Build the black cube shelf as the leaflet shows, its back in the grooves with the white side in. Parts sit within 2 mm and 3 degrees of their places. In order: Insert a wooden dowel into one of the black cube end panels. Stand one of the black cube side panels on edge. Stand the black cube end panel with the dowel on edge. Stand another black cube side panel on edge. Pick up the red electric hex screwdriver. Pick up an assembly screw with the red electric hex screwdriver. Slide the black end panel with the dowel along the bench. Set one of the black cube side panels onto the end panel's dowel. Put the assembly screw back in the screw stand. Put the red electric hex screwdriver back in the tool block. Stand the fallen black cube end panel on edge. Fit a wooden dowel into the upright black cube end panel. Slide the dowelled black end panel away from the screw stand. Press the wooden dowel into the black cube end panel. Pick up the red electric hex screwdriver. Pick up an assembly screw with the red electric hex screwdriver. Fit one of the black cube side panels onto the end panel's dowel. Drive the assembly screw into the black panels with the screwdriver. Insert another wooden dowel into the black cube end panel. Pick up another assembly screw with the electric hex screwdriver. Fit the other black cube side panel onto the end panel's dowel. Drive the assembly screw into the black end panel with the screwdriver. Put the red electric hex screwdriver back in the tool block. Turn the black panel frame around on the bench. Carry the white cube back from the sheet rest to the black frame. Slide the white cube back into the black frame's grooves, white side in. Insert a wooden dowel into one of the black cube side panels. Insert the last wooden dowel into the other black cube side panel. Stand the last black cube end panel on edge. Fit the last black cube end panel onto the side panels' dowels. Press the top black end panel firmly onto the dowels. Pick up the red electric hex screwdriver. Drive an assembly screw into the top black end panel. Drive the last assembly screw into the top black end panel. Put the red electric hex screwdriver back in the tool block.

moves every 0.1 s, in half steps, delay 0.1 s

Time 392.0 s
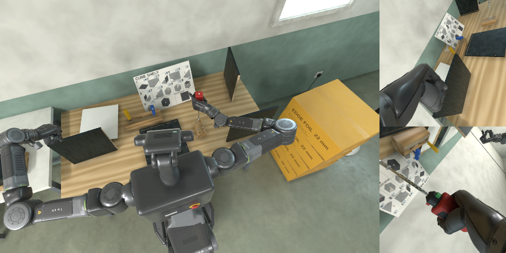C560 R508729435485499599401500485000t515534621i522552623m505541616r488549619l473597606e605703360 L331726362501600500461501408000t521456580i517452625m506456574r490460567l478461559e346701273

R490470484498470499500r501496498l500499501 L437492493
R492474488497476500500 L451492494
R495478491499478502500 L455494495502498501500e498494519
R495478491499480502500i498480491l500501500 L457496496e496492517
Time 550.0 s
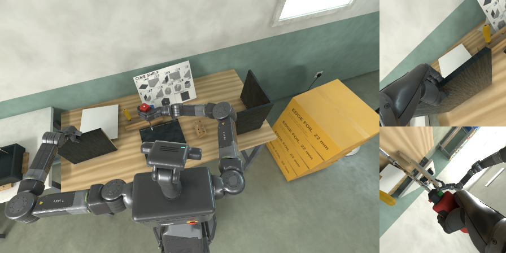C560 R424739418415496553447507415000t517538620i521550621m505543619r488547619l472562609e540700382 L336755380500600501528501404008t515469624i520445625m501446625r487447622l472448609e347699277

hold
hold
hold
L500498497i499526486r502507497l500501500
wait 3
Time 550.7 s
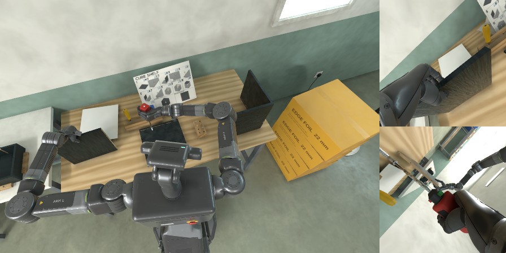C560 R424739418415496553447507415000t517538620i521550621m505543619r488547619l472562609e540700382 L336755380500600501528501404008t515469624i520445625m501446625r487447621l472448609e347699277

L500486497
L500474497m504514492l500501500
L501458498
L504446498t505454474l501501500
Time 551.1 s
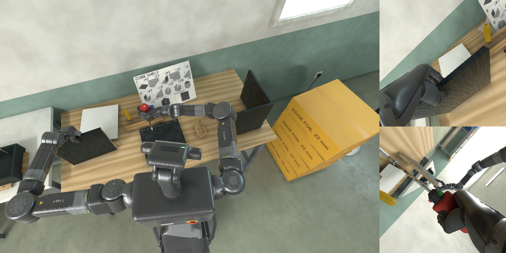C560 R424739418415497553447507415000t517538620i521550621m505543619r488547619l472562609e540700382 L335754379500600500529500404008t516469624i520445625m502447625r488448621l472449609e347699277

L507450498
Lt503455474i498528485m502513493l501501500
hold
Rt501525489r500500501l501500500 L503492500
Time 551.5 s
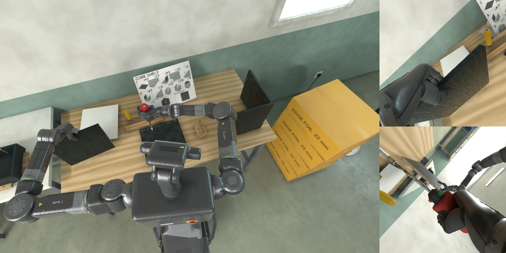C560 R424739418415496553447507415000t517538620i521550621m505543619r488547619l472562609e540700382 L336748379500600501529501404008t517468624i521444626m505446625r488449621l473450609e347699277

Lt502454474m497511494
hold
hold
L505488497m499512493
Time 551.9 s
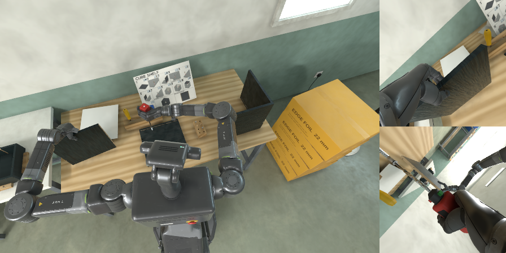C560 R424739418415497553447508415000t518538619i521550621m505543619r487548620l472563609e540700382 L336748379500600501529501404009t517468624i522444626m506446625r488449621l473450609e347699277

hold
L504490498
hold
L504492498
